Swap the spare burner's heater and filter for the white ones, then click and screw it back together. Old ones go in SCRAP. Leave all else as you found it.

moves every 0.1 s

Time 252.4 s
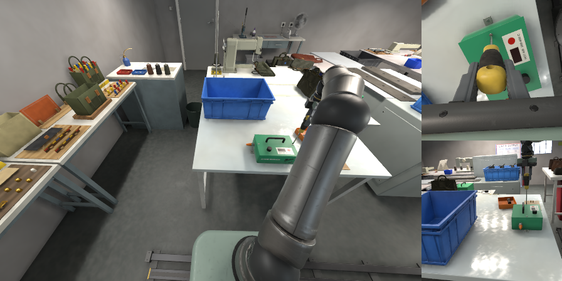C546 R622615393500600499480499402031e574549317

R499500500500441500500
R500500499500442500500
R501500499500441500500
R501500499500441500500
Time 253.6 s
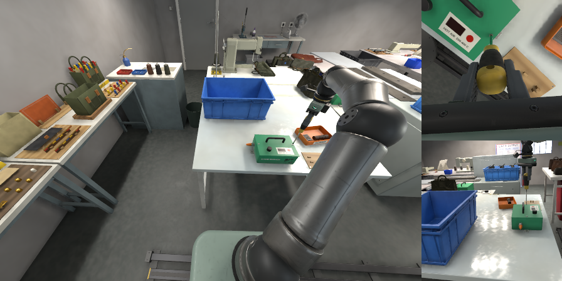C546 R623615393500600501561499579031e586550310

R500500500500441500500
R500500500500441500500
R500500501500445500500
R500502501500466500500
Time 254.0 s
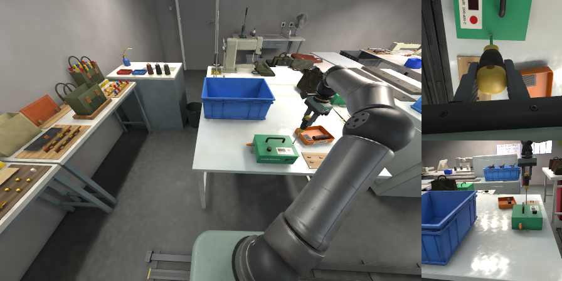C546 R623615393500600500484500599031e590552308

R500504500500492500500
R500504500500521500500
R500504500500543500500
R500503500500553500500e494497502
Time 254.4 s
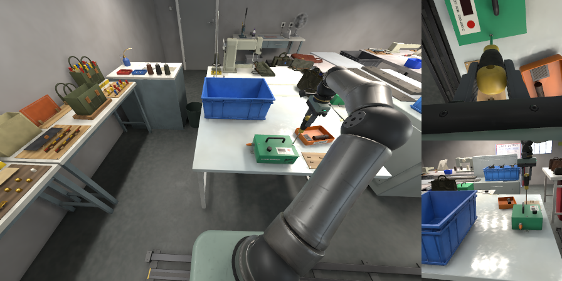C546 R623615393500600501512500599031e589551309

R499503500500555500500
R500503500500555500500
R499503500500555500500
R500503500500556500500
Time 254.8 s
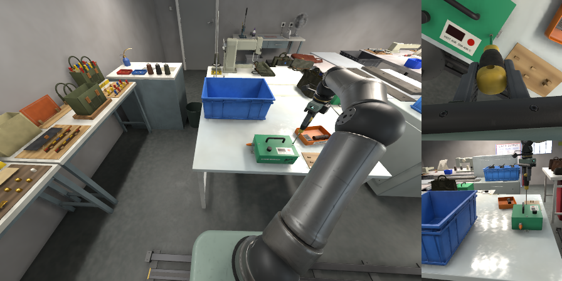C546 R623615393501600501587499550031e586550310

R499503500500556500500
R499503500500555500500
R499503500500555500500
R500503500500556501500
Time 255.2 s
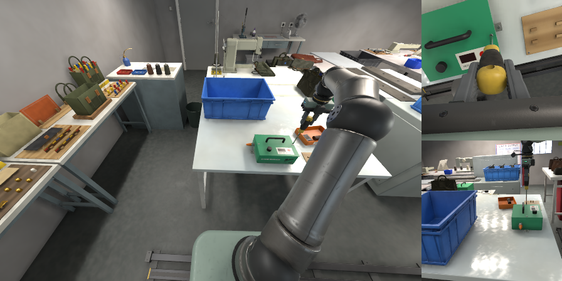C546 R623615393501600500595499470031e581549312

R499503500500556501500
R499503500500555500500
R499503500500555500500
R499503501500555501500
